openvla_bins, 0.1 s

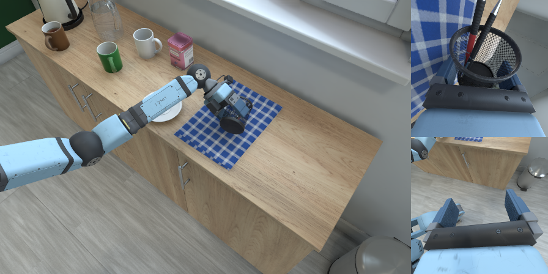R -111 356 394, 25 -33 91, 96 20 -19, 94. L 97 -68 958, 69 71 17, 48 -26 -84, 79. Camera 1557, -2 -57 -82

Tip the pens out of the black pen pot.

128 128 128 128 128 128 255 125 126 130 117 119 128 193
